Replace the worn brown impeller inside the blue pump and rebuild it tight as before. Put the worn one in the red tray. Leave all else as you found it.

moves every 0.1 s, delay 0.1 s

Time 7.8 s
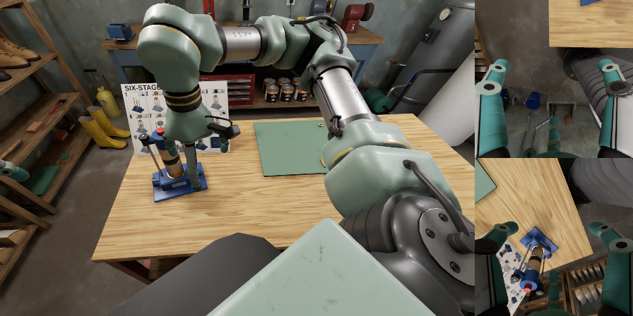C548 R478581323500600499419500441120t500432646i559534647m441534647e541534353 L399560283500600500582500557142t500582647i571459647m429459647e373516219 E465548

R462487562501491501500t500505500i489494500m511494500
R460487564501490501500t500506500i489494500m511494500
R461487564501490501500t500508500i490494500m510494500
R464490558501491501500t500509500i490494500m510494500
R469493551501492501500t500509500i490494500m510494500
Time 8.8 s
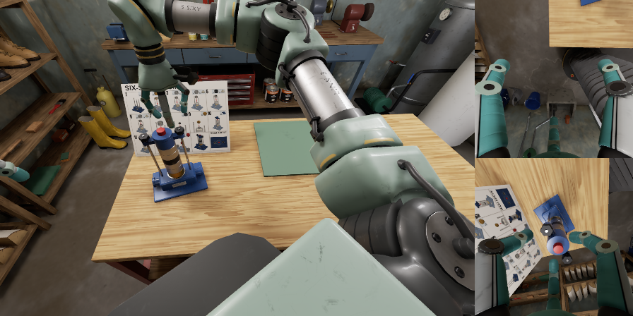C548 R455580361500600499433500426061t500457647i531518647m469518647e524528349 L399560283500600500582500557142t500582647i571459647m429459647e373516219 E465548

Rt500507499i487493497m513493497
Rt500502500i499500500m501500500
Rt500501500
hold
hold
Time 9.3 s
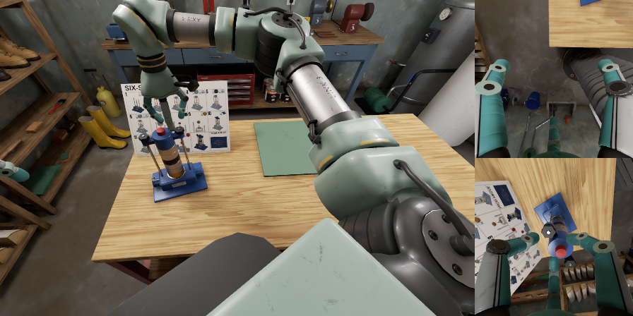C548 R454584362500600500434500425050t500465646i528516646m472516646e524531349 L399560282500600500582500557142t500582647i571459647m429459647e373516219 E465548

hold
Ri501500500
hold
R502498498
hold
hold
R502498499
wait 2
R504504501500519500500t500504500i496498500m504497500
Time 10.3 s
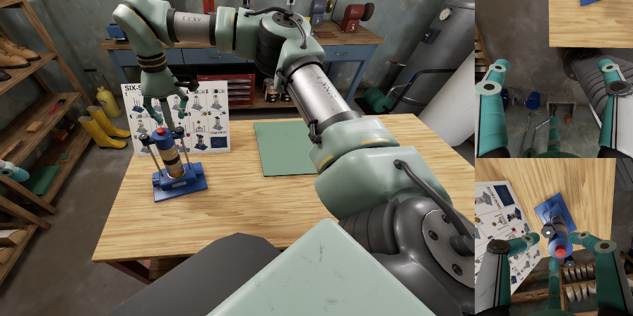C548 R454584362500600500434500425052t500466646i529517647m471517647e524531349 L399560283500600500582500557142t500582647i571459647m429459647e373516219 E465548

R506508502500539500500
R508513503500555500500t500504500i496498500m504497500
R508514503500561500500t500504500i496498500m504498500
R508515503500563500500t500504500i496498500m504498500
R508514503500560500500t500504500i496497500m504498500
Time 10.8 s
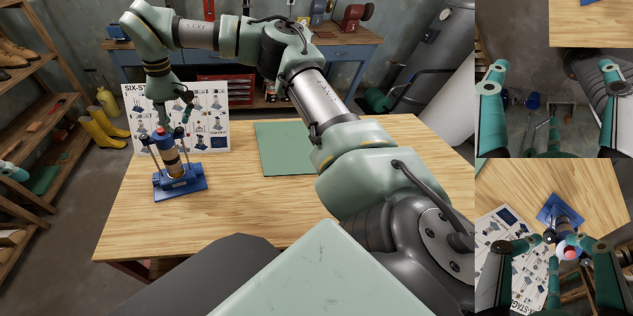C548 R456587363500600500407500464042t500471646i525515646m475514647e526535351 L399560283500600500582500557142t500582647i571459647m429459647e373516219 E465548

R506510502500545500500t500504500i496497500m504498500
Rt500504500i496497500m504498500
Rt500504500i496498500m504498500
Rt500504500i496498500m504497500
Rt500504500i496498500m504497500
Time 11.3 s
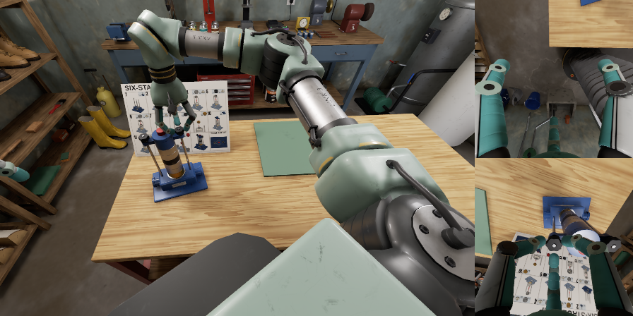C548 R457591364500600500402500519029t500477646i519511647m481511647e527540351 L399560282500600500582500557142t500582647i571459647m429459647e373516219 E465548

Rt500504500i496498500m504497500
Rt500504501i496498500m501500500
R502499499500496500500t500504501i499500500
R502499499500477500500t500502500i500500499m500500499
R502500499500454500500t500505497i491495496m510494496
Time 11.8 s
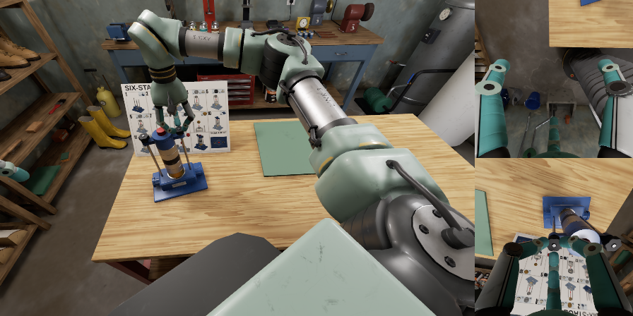C548 R457591364500600500402500519021t500483647i516509647m483510647e527540352 L399560283500600500582500557142t500582647i571459647m429459647e373516219 E465548

R501500499500436500500i491494496
R501500499500427500500t500504498
R502500499500423500500t500503498i493493496m509497496
R502500499500422500500t500504498i492493496m510497496
R502500499500421500500t500505498i491492495m511497495
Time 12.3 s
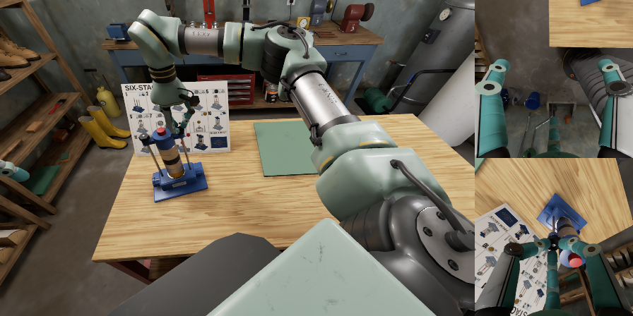C548 R457591364500600500416500445015t500485645i513510646m485505646e527536351 L399560283500600500582500557142t500582647i571459647m429459647e373516219 E465548

R502500500500421500500t500506497i490492494m512496494
R502501500500421500500t500507497i489491494m513496494
R502501500500422500500t500508496i487491493m514495493
R502501500500422500500t500509496i486490492m515494492
R502501500500422500500t500510495i485490491m516494491
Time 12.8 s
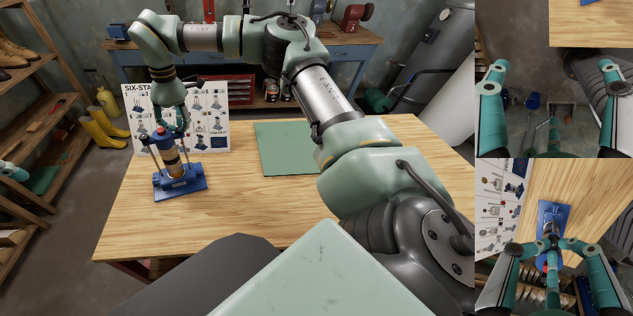C548 R457591364500600499507499400015t500485645i513510646m485505646e527532351 L399560283500600500582500557142t500582647i571459647m429459647e373516219 E465548

R501501500500421500500t500511495i484489491m517493491
R501501500500421500500i483488490m518493490
R501501500500421500500t500512494i483488489m519492489
R501501499500422500500t500513493i482487488m520492488
R501501499500422500500
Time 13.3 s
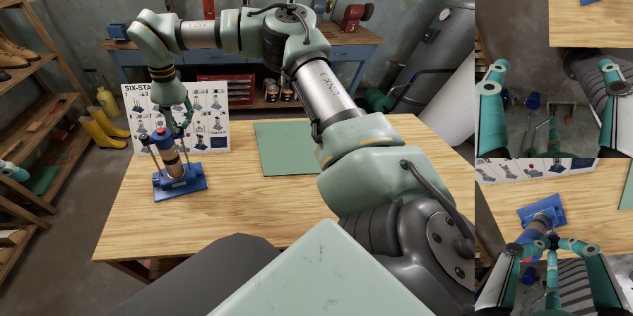C548 R457591364500600500590499457015t500485645i513509646m485505646e526528350 L399560283500600500582500557142t500582647i571459647m429459647e373516219 E465548

R501501499500421501500
R501501499500421500500
R501501499499421500500
R501501499500421500500
R501501499499422500500
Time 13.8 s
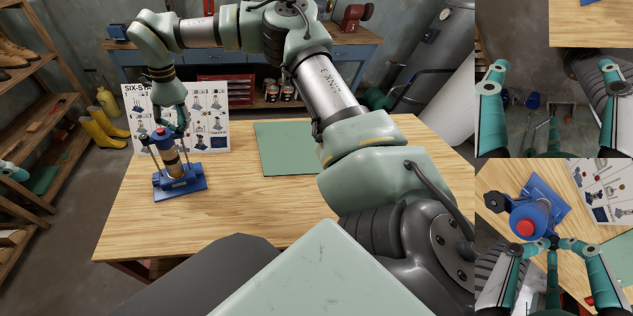C548 R457591364500600500582499557015t500485645i513509646m486505646e526525349 L399560283500600500582500557142t500582647i571459647m429459647e373516219 E465548

R501501498499422500500
R502501498499422500500
R502501498500421500500
R502501498500425500500
R502501498500445500500
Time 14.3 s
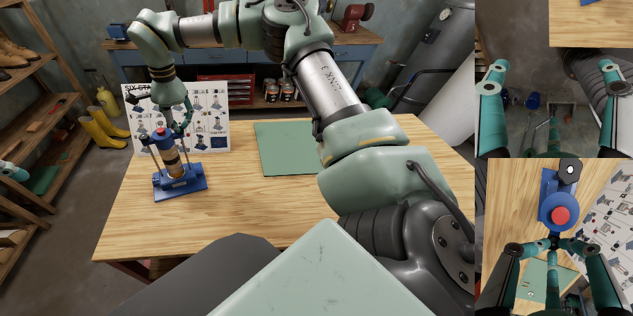C548 R457591364500600500491500600015t500485645i513509646m486505646e526523348 L399560283500600500582500557142t500582647i571459647m429459647e373516219 E465548

R502501498500468499500
hold
hold
hold
hold
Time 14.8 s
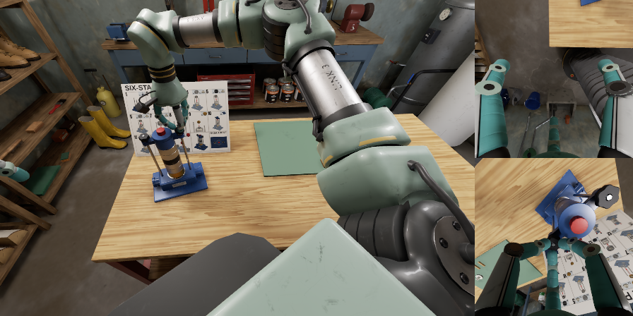C548 R457591364500600501445499584015t500485645i513510646m486505646e526523348 L399560283500600500582500557142t500582647i571459647m429459647e373516219 E465548

R502500499i481487488
R502499499499504500500t500508496i487490492m515495492
R502498499499524500500t500499499i498497497m503501497
R502497498500547500500t500492501i506502500m495506500
R502497498500565499500t500491502i507503501m493507501
R502496498500574499500t500492502i507504501m492506502
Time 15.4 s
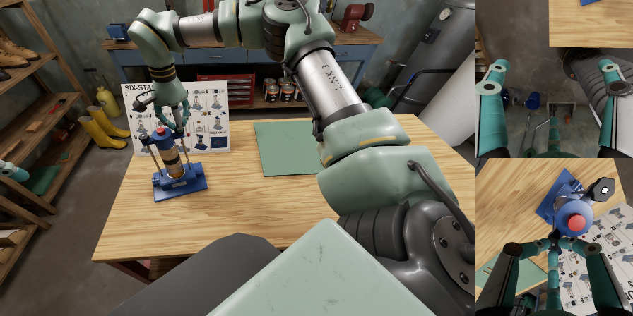C548 R457591364500600500462500592017t500484645i515508646m486507645e526523348 L399560282500600500582500557142t500582647i571459647m429459647e373516219 E465548

R501497499500577500500t500497501i504502501m496502501
R501498499500579500500m499500500
R501499500500579500500
R501499499500579500500e498511503
R501499499501579500500i499500500
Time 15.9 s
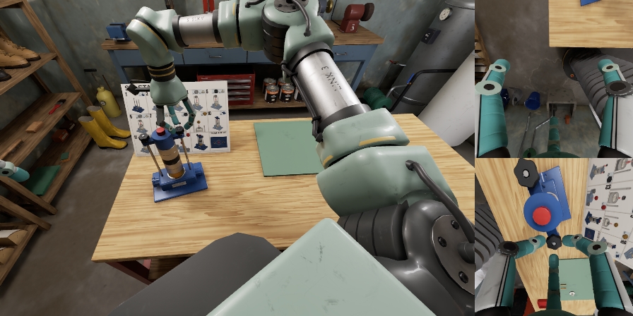C548 R457590364501600500559500581032t500476647i521512647m479512647e526524348 L399560283500600500582500557142t500582647i571459647m429459647e373516219 E465548

R502499499501579500500
R501499499501579500500
R501499499500579500500
R501499499500580500500
R501499499500580500500
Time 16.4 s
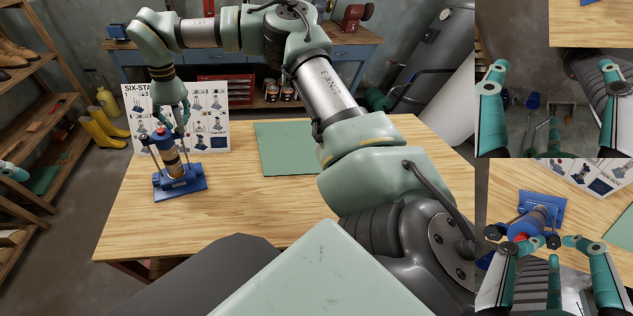C548 R457590364500600500599500487031t500476647i520512647m479512647e527527349 L399560283500600500582500557142t500582647i571459647m429459647e373516219 E465548

R501499499500579500500
R501499499500579500500
R501499499500579500500
R502499499500579500500
R501499499500579500500
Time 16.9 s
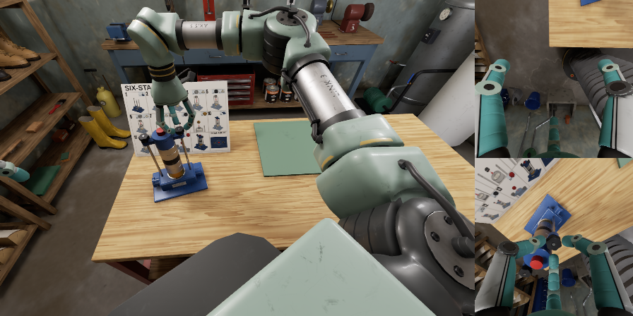C548 R457590364500600499536500407031t500476647i520512647m479512647e527530350 L399560283500600500582500557142t500582647i571459647m429459647e373516219 E465548

R502499499500579500500
R501499499500579500500
R501499499500579500500
R501499499500580499500
R501499499500580500500
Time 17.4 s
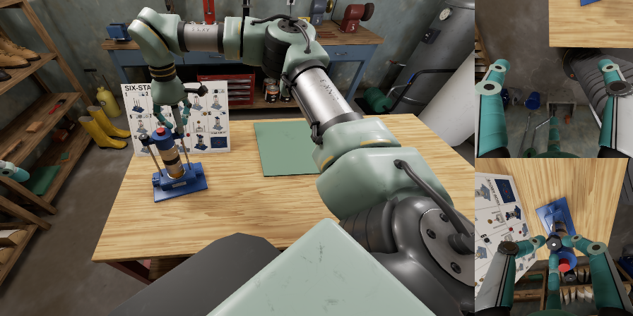C548 R457590364499600500436499423031t500476647i520512647m479512647e527534351 L399560283500600500582500557142t500582647i571459647m429459647e373516219 E465548

R501500499500579500500
R501501499500575500500
R501500499500555500500
R502500499500533500500
hold
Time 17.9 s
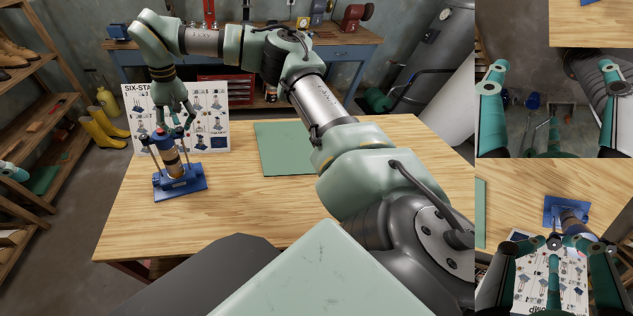C548 R457591364500600500401500513031t500476647i520512647m479512647e527538351 L399560283500600500582500557142t500582647i571459647m429459647e373516219 E465548

hold
hold
hold
R500500498500505500500t500505500i496497500m504498500
R500501498500510500500t500506500i495497500
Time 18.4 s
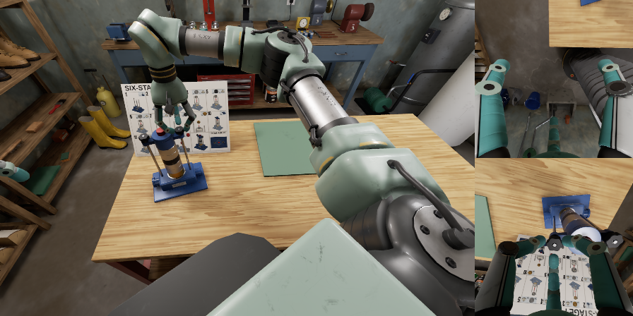C548 R458591364500600500403500526031t500476647i520512647m479512647e527539351 L399560283500600500582500557142t500582647i571459647m429459647e373516219 E465548

R500501498500510500500t500506500i495497500m504498500
Rt500506500m504498500
Rt500501499i500500499m504498500
R501500499500497500500t500504498i495497498m503498499
R500500499500476500500t500507496i490495495m507496496
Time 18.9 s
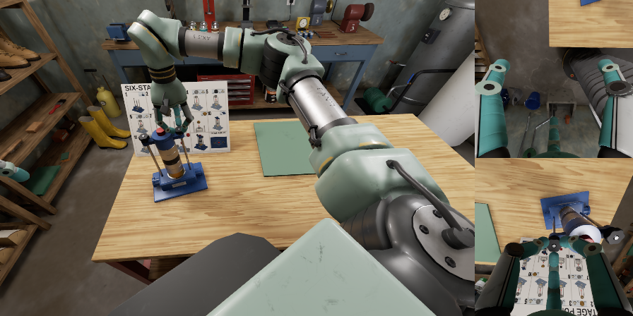C548 R457591364500600500406500535021t500482648i517509647m483510647e527539352 L399560283500600500582500557142t500582647i571459647m429459647e373516219 E465548

R501500499500453500500t500507497
R501500499500434500500i492496497
R502500499500425500500t500504498i493496497m506497497
R501501500500421500500t500505498i493495496m507497497
R501501500500419500500t500506498i492495496m509496496
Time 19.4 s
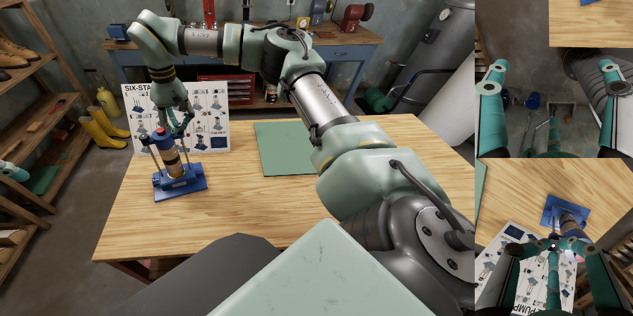C548 R457591364500600500402500478015t500486645i513508646m485508646e527537351 L399560283500600500582500557142t500582647i571459647m429459647e373516219 E465548

R501501500500419500500t500507497i490494495
R501501500500418500500t500508497m510495495
R500501500500418500500t500509496i488493493m511494494
R500501499500418500500t500510496i487492493m512494494
R500501499500419500500t500510495i486492492m513493493
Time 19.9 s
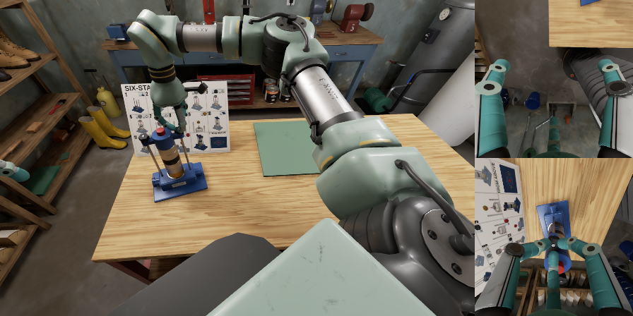C548 R457591364500600500474500404015t500486646i513508646m485508646e527532351 L399560283500600500582500557142t500582647i571459647m429459647e373516219 E465548

R500501499500419500500t500511495i485491491m514492492
R500501499499419500500t500512494i484490490m515492491
R500501498499418500500t500513493i483490489m516491490
R500501498499418500500i482489489m517490490
R500501498499418500500t500514493i481489488m518490489
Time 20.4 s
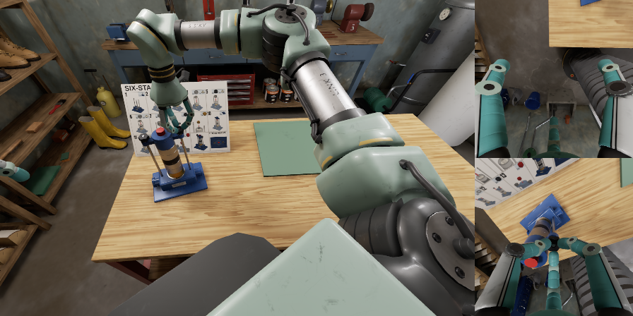C548 R457591364500600500573500431015t500486646i513508646m486508646e526528349 L399560283500600500582500557142t500582647i571459647m429459647e373516219 E465548

R501501498499419500500
R501501498500419500500
R501501497499419500500
R501501497499418500500
R501501498499418500500
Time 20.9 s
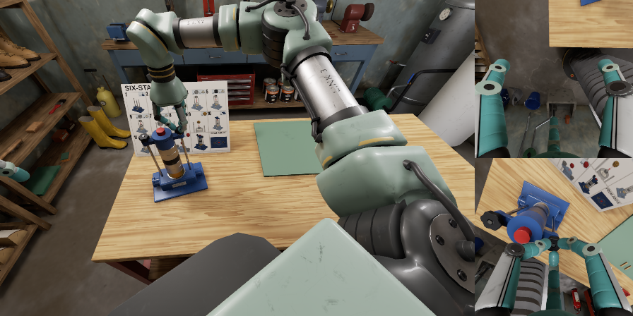C548 R457591364500600500595499532015t500486646i513508646m486508646e526526348 L399560283500600500582500557142t500582647i571459647m429459647e373516219 E465548

R502501498499418500500
R502502498500419500500
R502502498500419500500
R502502498500419500500
R502502499500422499500
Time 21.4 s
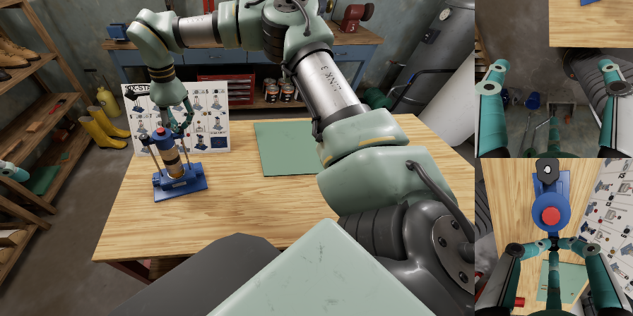C548 R457591364500600501516499599015t500486646i513508646m485508646e526524348 L399560283500600500582500557142t500582647i571459647m429459647e373516219 E465548

R502502499500443499500
R502502499500466499500
hold
hold
hold
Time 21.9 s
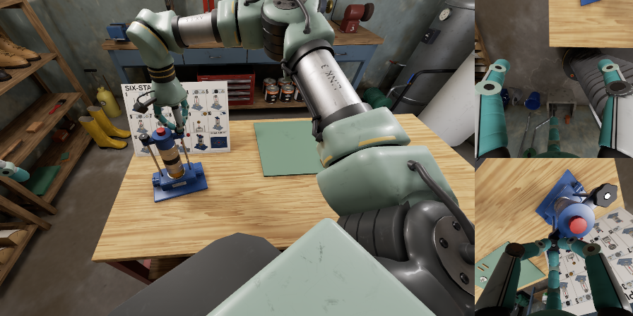C548 R457591364500600501448499585015t500486646i513508646m485508646e526522348 L399560283500600500582500557142t500582647i571459647m429459647e373516219 E465548

hold
R502500499
R502499499500503500500t500508495i487492492m513493492
R502498499500523500500t500498499i498498498m502499498
R502497499500546500500t500491501i506503501m495503501
